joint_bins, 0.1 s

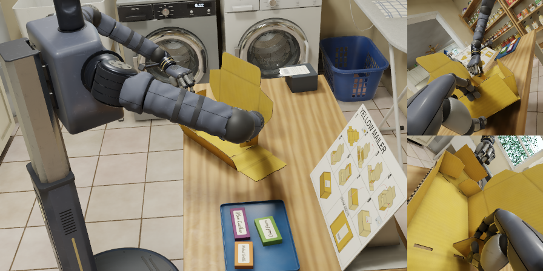R joints 65 41 -102 85 -49 14 94, 554 -88 50, 31 21 -93, 16 95 27, 0, tips 18 36 107, 19 51 108, 7 45 63, -10 43 56, -22 42 51. L joints 70 58 -109 80 -3 51 58, 488 217 103, 8 -53 -85, -12 84 -53, 37, tips 15 -21 125, 23 -72 125, 6 -74 125, -10 -40 67, -22 -39 60. Torso joints 756. Base. Camera -311 -1394 1084, 40 74 -55, 86 -51 -7

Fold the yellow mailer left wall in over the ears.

128 128 128 128 128 128 128 0 128 128 128 128 128 128 128 128 128 128 128 128 128 128 128 126 124 131 131 131 123 127 98 128 128 128 128 128 128 128 128 128 128 128 128 128 128 128 128 128 128 128
